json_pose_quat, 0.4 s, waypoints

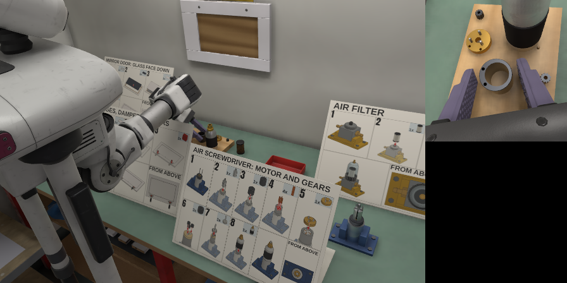R 801 210 869, 29 -65 -70, -91 -41 0, 48. Base. Camera -69 -676 1638, 61 58 -55, 65 -76 -9
{"arm": {"position": [0.801, 0.210, 0.869], "rotation": [0.209, 0.776, -0.499, 0.324], "gripper": 0.048}, "base": [0.000, 0.000, 0.000]}

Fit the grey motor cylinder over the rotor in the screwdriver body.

{"arm": {"position": [0.801, 0.210, 0.870], "rotation": [0.208, 0.775, -0.500, 0.326], "gripper": 0.025}}
